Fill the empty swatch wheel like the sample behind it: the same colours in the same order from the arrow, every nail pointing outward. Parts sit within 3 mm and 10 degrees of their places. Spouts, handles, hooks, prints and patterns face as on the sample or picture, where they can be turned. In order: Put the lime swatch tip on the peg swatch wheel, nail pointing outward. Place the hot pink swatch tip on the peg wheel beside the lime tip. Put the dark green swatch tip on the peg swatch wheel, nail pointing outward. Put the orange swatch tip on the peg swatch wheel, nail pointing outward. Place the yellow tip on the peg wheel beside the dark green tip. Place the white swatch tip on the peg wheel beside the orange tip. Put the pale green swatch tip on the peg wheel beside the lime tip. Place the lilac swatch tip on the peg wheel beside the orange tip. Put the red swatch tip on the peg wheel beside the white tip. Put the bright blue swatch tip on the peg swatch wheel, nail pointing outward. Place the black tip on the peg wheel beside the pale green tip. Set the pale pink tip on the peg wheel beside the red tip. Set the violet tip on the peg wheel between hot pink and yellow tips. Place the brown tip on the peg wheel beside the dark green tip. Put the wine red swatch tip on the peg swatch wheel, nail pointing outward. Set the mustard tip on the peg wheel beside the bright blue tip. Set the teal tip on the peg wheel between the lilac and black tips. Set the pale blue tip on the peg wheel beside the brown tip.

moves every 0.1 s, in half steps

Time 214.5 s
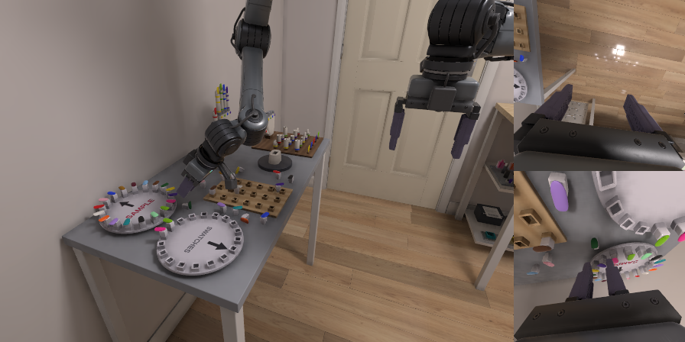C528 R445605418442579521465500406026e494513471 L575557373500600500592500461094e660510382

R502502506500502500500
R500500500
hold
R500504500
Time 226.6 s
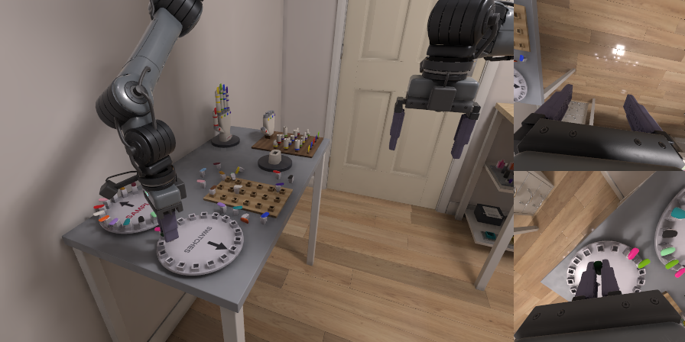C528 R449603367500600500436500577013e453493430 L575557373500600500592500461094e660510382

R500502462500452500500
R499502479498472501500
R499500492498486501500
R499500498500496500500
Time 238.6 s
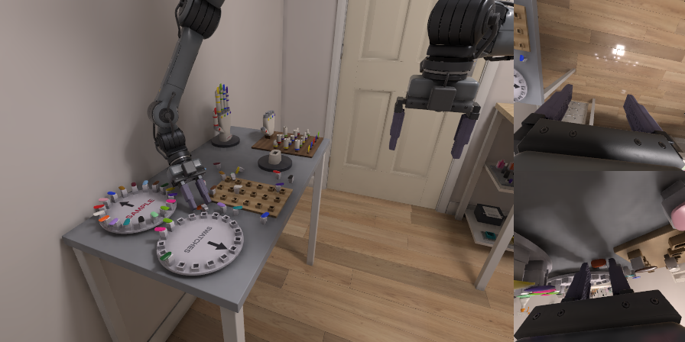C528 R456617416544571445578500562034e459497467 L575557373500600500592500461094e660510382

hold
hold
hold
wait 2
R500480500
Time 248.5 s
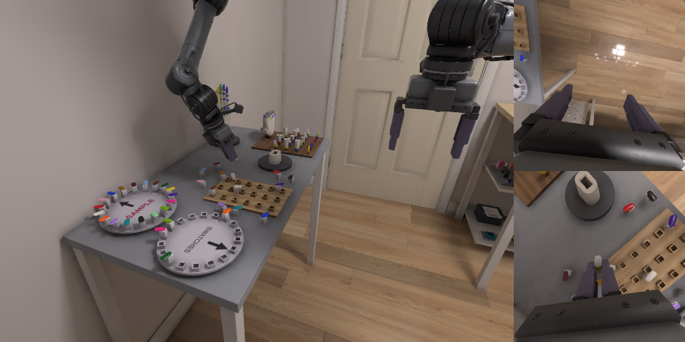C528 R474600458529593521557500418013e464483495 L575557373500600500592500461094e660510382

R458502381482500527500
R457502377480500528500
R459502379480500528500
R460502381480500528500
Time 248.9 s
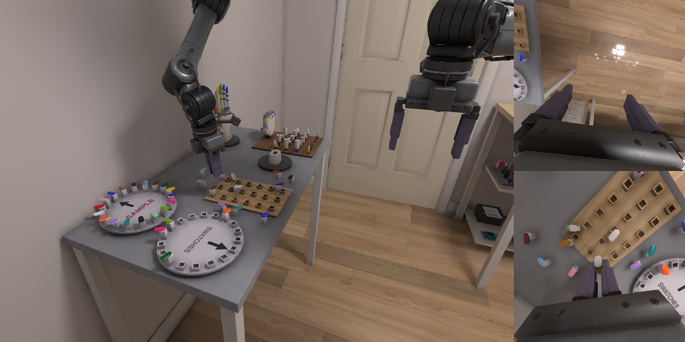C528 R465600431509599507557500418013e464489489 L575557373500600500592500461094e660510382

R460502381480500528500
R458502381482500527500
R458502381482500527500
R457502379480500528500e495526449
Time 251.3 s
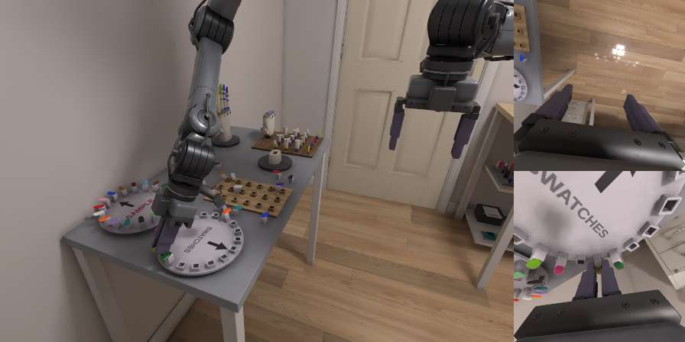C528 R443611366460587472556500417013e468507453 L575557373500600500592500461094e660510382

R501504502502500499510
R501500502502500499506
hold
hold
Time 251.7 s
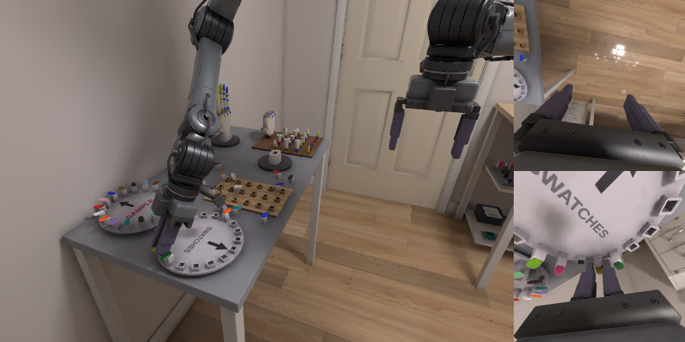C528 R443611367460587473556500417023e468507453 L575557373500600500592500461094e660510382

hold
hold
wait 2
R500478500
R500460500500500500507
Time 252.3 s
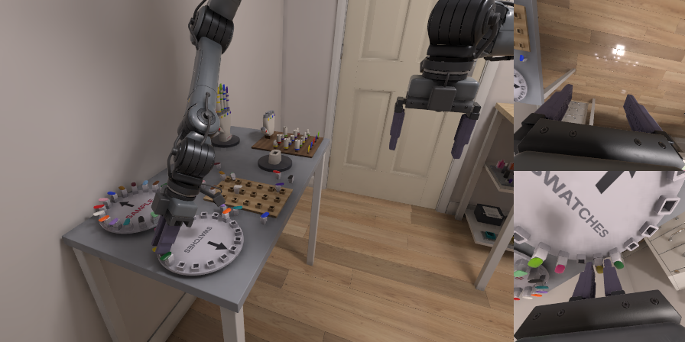C528 R443609367460588473556500417019e468506454 L575557373500600500592500461094e660510382

R499470504
R505488509499502498500
R518498530499510492500
R529500556499518485500e505494547
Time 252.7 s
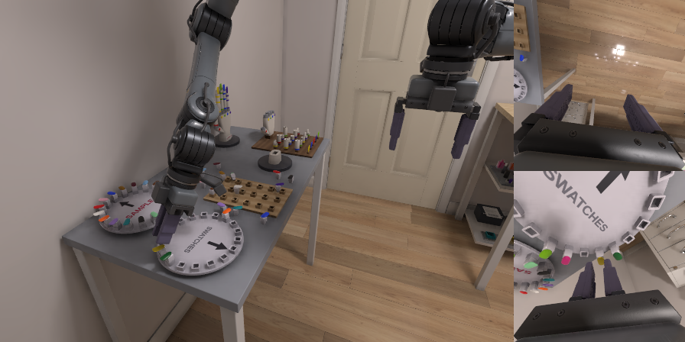C528 R444605370461589474553498415025e467505459 L575557373500600500592500461094e660510382

R544502580499526479500e513492565
R553502594500532475500e525492576
R557504601502534474500
R556504604502534476500
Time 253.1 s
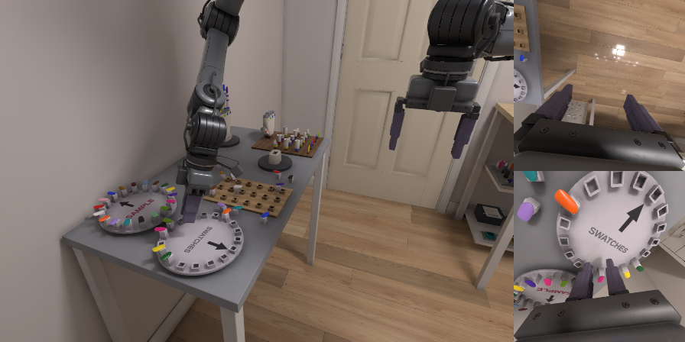C528 R456605390473595482531491406026e472503475 L575557373500600500592500461094e660510382

R556504604504536475500
R558504603506536475500e549486566
R557504601507536477500e548484562
R555504602508536480500e553484558
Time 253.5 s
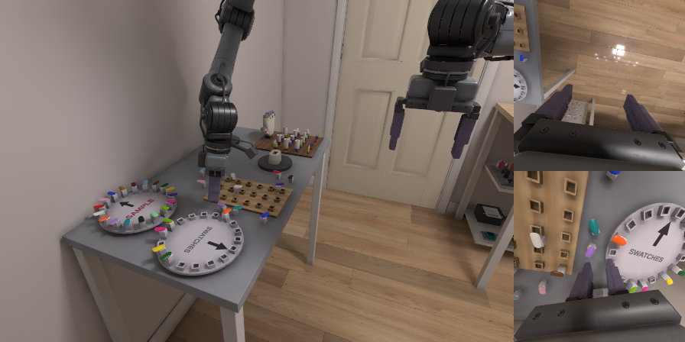C528 R468606413487599491502491400026e483500491 L575557373500600500592500461094e660510382

R553506596509534482500e554484549
R550506587509530482500e551484538
R536504562506522487500e536488526
R521502537506514492500
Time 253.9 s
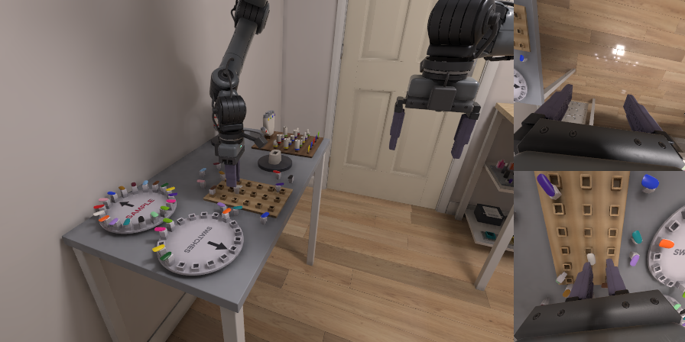C528 R479607432498600499479498402026e494496500 L575557373500600500592500461094e660510382

R508502516
hold
R500500500
hold
hold
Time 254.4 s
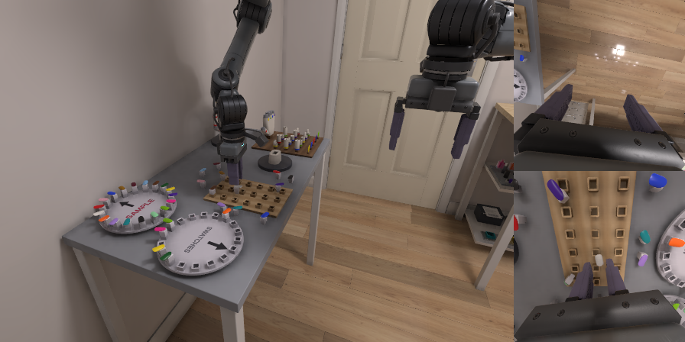C528 R480607434500600500477500403026e495496500 L575557373500600500592500461094e660510382

hold
R498514501500502500500
R496530501
R499532498
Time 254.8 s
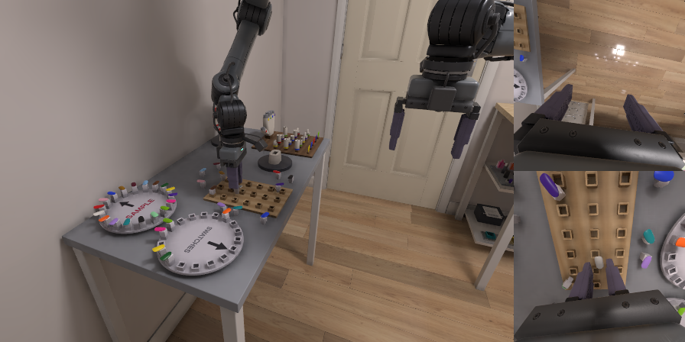C528 R480611434500600500476500403026e495497499 L575557373500600500592500461094e660510382

R499526498500500500474
R500518500
R501510502
hold
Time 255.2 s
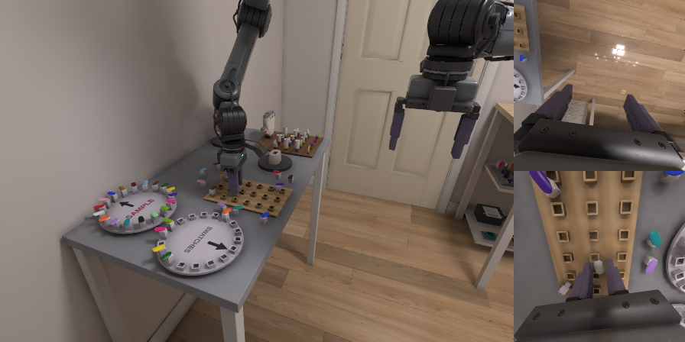C528 R480614434500600500476500403018e495499497 L575557373500600500592500461094e660510382

hold
hold
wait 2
R500478500
R499456498
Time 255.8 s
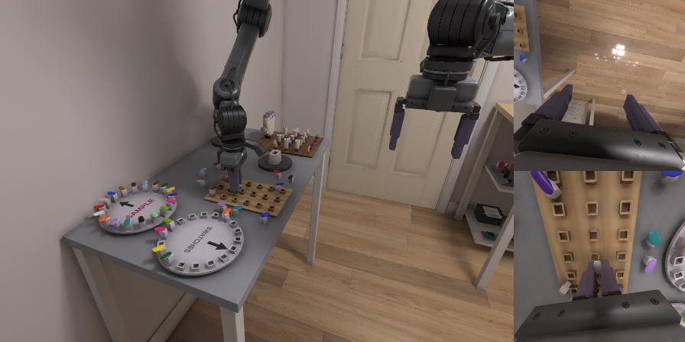C528 R480612434500600500476500403013e495498498 L575557373500600500592500461094e660510382

R499446492500496500500e496482518
R501446478500488500500
R501466451500470500500
R503490421500454500500
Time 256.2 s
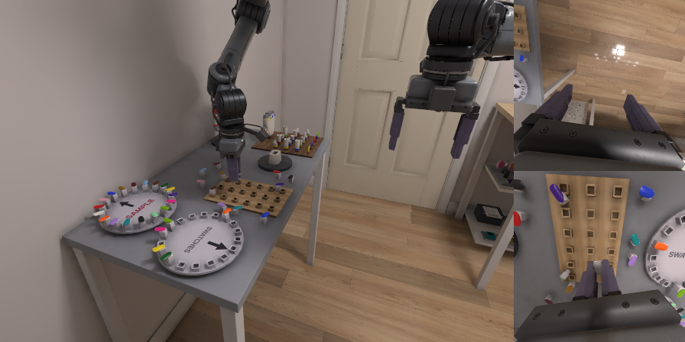C528 R480602428500600500487500401013e493497499 L575557374500600500592500461094e660510382

R503500396500440500500
R502504386500432500500
R500506388500434500500
R504506398500440500500e461532403
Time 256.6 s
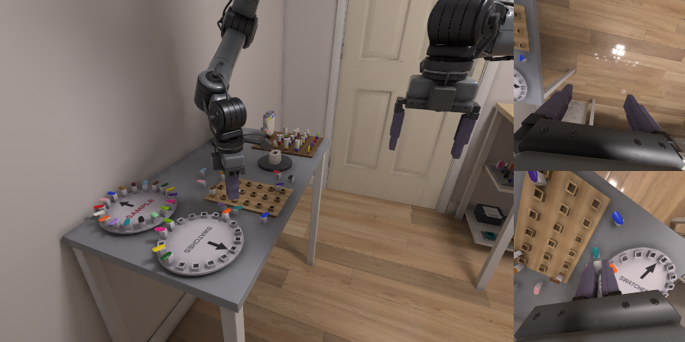C528 R480603404500600500536500407013e483506479 L575557373500600500592500461094e660510382

R503506427500456500500e471520425
R500504456500474500500
R503502482499488498500
R503500495
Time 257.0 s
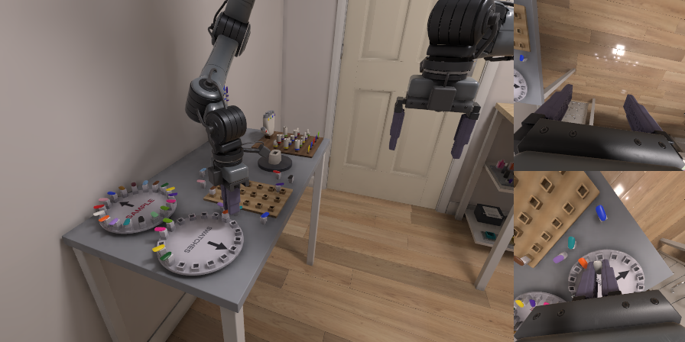C528 R481604393500600500557500418013e479509468 L575557373500600500592500461094e660510382

hold
hold
R500512500
R500524500
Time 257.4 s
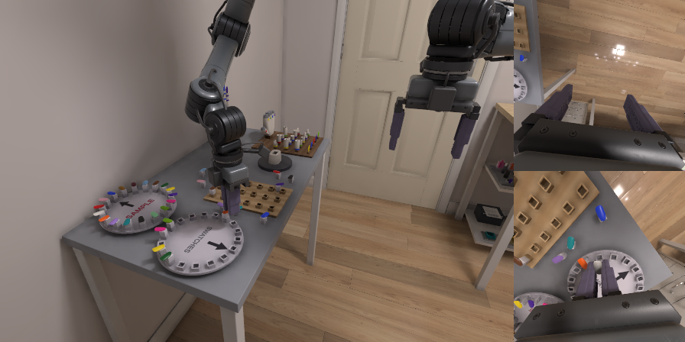C528 R481605393500600500557500418013e479509468 L575557373500600500592500461094e660510382

R500526500
R500526500
R500522500
R500518500
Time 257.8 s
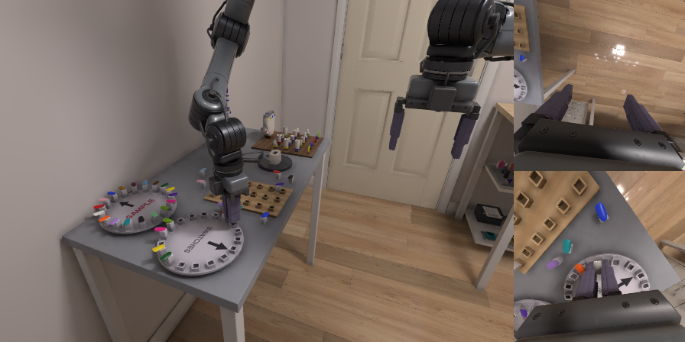C528 R481610393500600500557500418013e479509466 L575557373500600500592500461094e660510382

R500516500
R503516503
hold
R501506504
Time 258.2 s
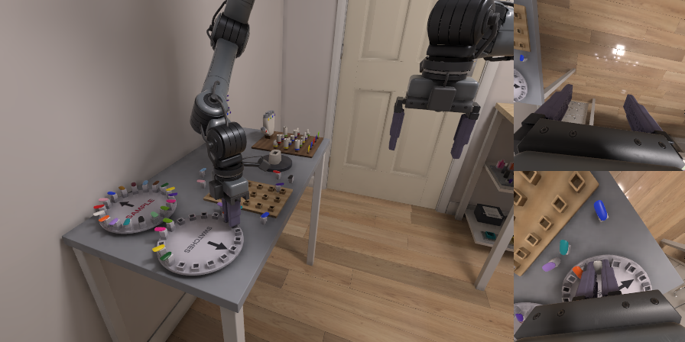C528 R480612392500600499557499418013e479510465 L575557373500600500592500461094e660510382

hold
hold
R501504504502500499510
R501500504502500499506
hold
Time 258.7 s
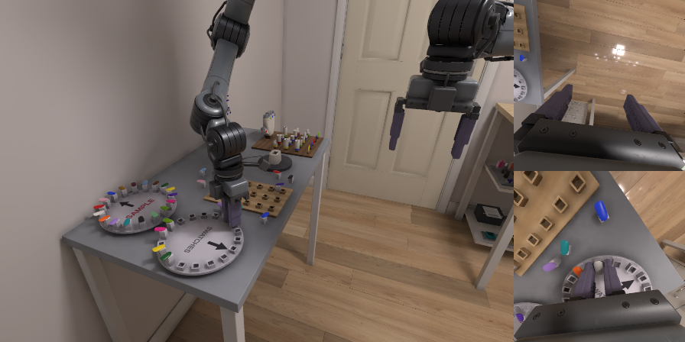C528 R480612393500600500557500418023e479510465 L575557373500600500592500461094e660510382

hold
R500500500
hold
hold
hold
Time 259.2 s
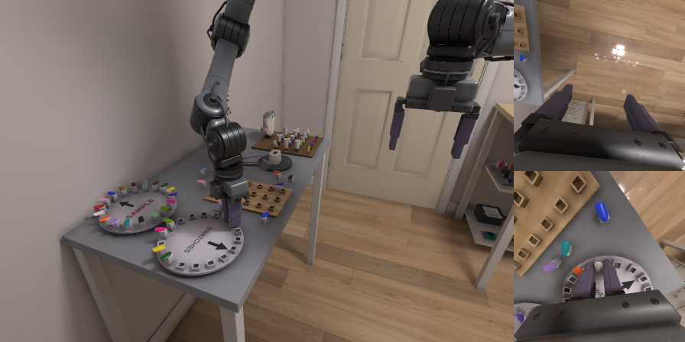C528 R481612393500600500557500418019e479510465 L575557373500600500592500461094e660510382

R500478500
R501458502500500500503
R499460509498494501500
R497472518497486499500
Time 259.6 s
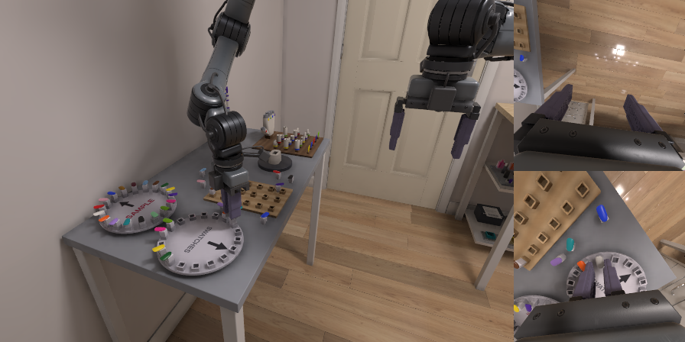C528 R481606393500600499558499419019e479509469 L575557373500600500592500461094e660510382

R496486546495470497500
R493496572493454498500
R490502596491440499500
R491502604487430498500
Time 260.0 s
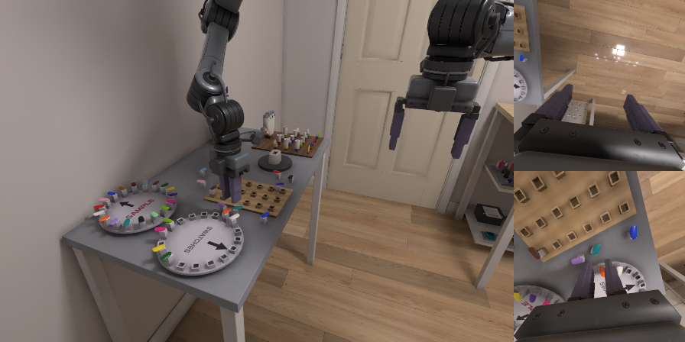C528 R479604408502600495581495442022e469498481 L575557373500600500592500461094e660510382

R491504611485428499500
R491504611485428501500
R491504611484428503500
R490504609482428504500
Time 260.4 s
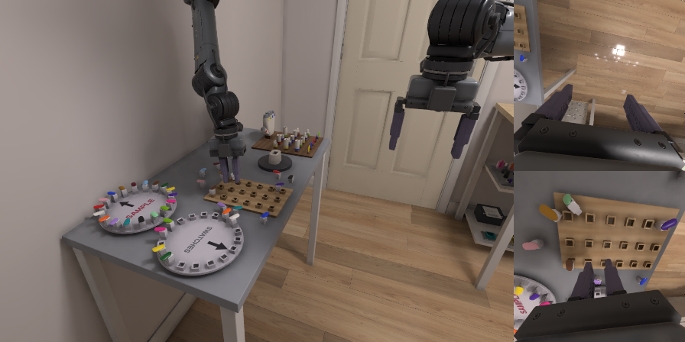C528 R477605433507599486600492495022e456479492 L575557373500600500592500461094e660510382

R491504604483432506500
R491504592484440508500
R494504565487456506500
R496504539493474504500
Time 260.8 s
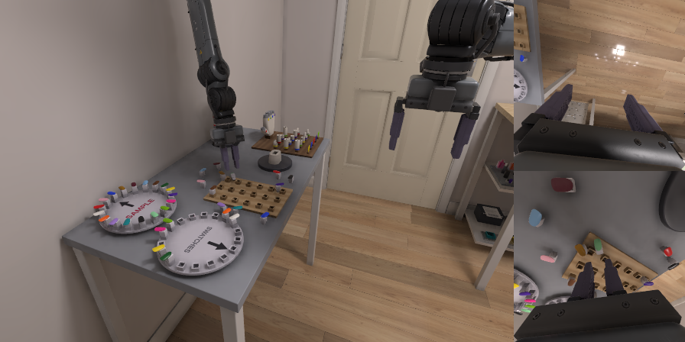C528 R476606453511597478592499540022e452469495 L575557373500600500592500461094e660510382

R497502518497488503500
hold
hold
hold
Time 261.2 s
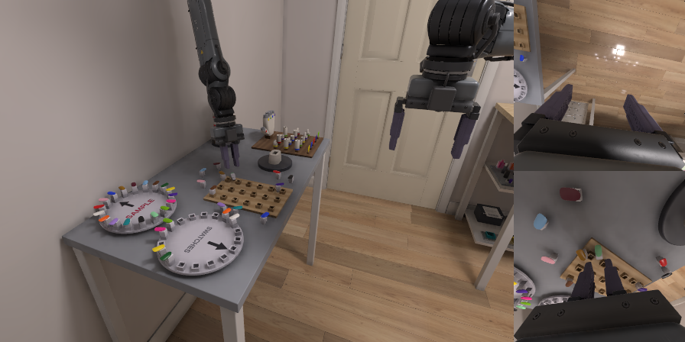C528 R475606455511597477589501545022e452468495 L575557373500600500592500461094e660510382

R502516499500506500500
R502530499500510500500
R502532499502508499500
R499528498500506500500
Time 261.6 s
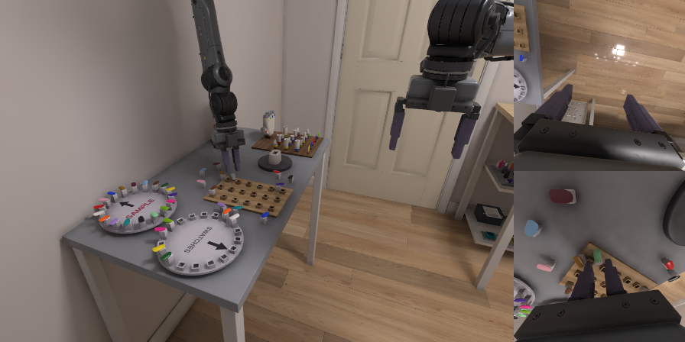C528 R476611455510597477592500540022e456473496 L575557373500600500592500461094e660510382

R500520500
R501510502
hold
hold
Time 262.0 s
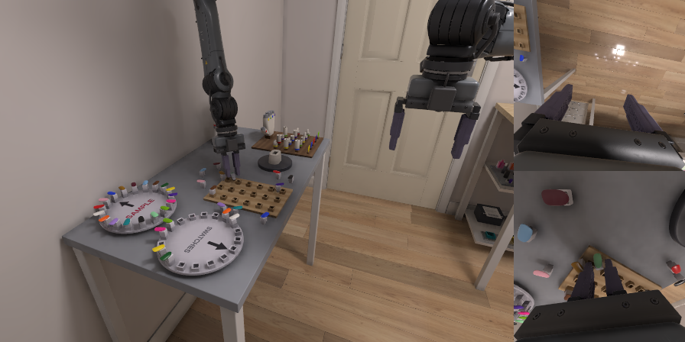C528 R475614455509597477592500539022e458475496 L575557373500600500592500461094e660510382

R500500500502500499478
hold
hold
hold
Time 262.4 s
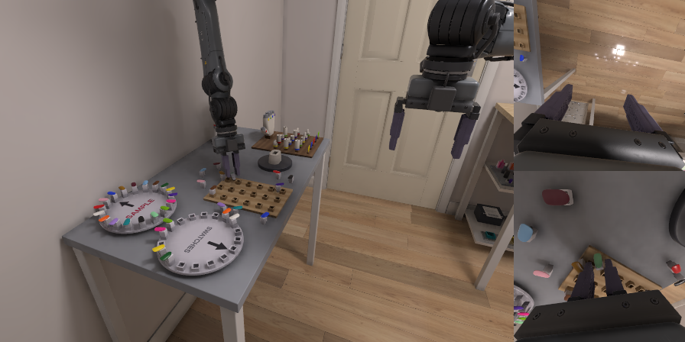C528 R475614455510597477592500539018e457475496 L575557373500600500592500461094e660510382

hold
hold
hold
hold
R500478500
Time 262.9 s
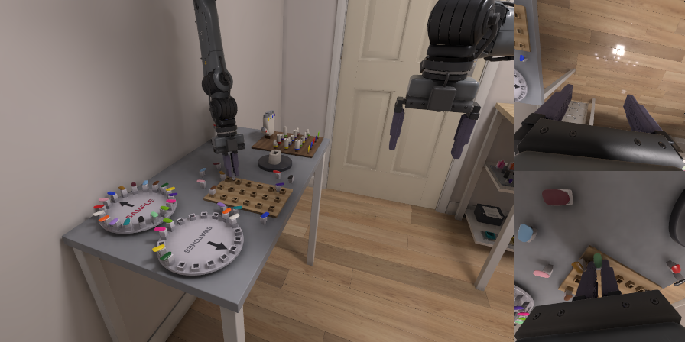C528 R476613455510597477592500539013e457475496 L575557373500600500592500461094e660510382

R500456500
R497446499499498503500e464452493
R497446492499494504500e463450489
R494462481501484515500
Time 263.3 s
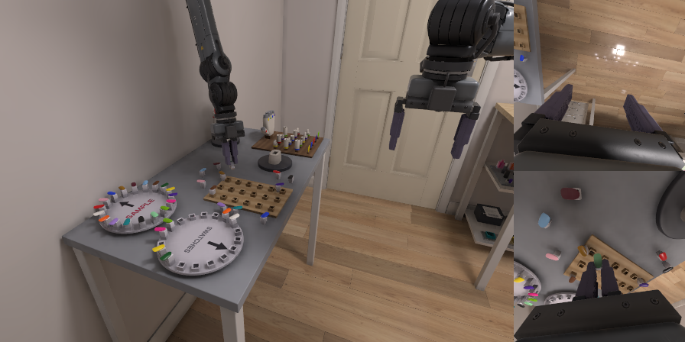C528 R475601454507597478591503542013e450465495 L575557373500600500592500461094e660510382

R487486468502474525500
R483500455506462536500
R477500442509452546500
R476502441513448546500
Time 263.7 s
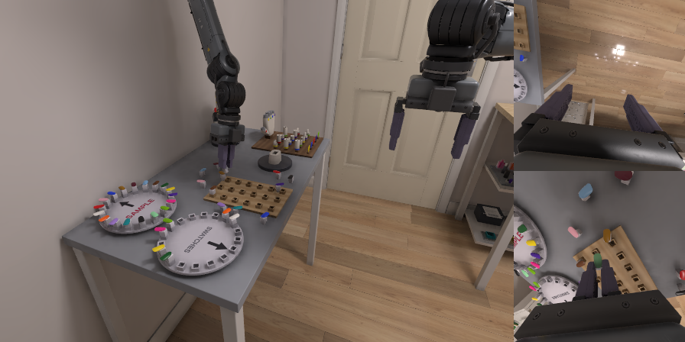C528 R470601443485597482569524569013e452469494 L575557373500600500592500461094e660510382

R476502441516448547500
R474502441520450548500
R476504441524452547500
R475504439530452545500
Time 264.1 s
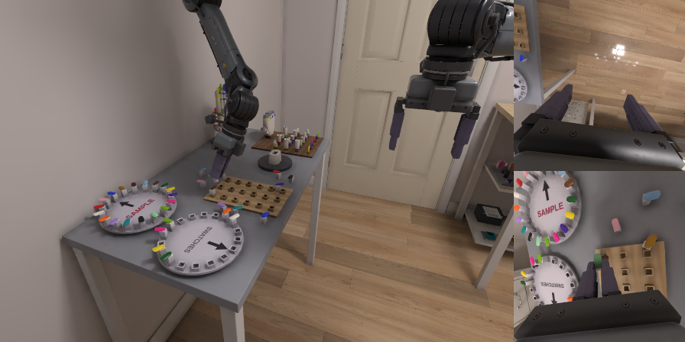C528 R465602430457589487528527592013e458483488 L575557373500600500592500461094e660510382

R474504441532454544500
R475506443533458542500
R479506450532462538500
R485502461524474528500
